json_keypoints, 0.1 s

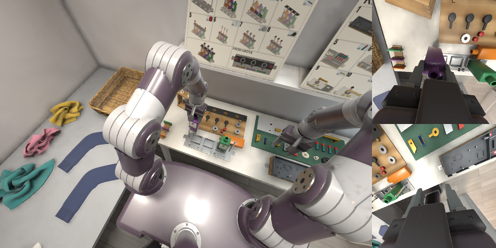R 376 -272 221, 0 1 -100, -26 -97 -1, 56. L 421 136 159, 0 1 -100, -11 -99 -1, 49. Base. Camera 5 24 824, 47 19 -86, 36 -93 0
{"right": {"points": [376.2, -272.8, 340.7, 385.6, -234.9, 221.1, 366.1, -308.1, 220.4]}, "left": {"points": [420.7, 135.2, 279.1, 417.4, 101.8, 158.8, 425.1, 170.1, 159.3]}, "base": [0.0, 0.0, 0.000]}

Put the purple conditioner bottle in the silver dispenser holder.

{"right": {"points": [376.3, -272.7, 340.7, 385.7, -234.8, 221.1, 366.2, -308.0, 220.3]}, "left": {"points": [400.5, 87.9, 282.3, 398.6, 58.4, 162.4, 402.1, 116.3, 162.2]}, "base": [0.1, 0.2, 0.000]}
